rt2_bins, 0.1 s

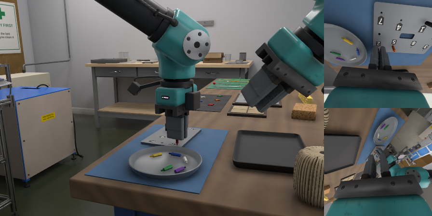R 693 -192 138, -13 67 -73, -79 38 49, 14. L 732 -8 35, 0 1 -100, 99 11 0, 5. Camera 249 -349 224, 77 60 -22, 62 -79 -2

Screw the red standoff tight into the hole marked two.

0 128 128 128 128 128 128 218 128 128 128 128 130 88 250
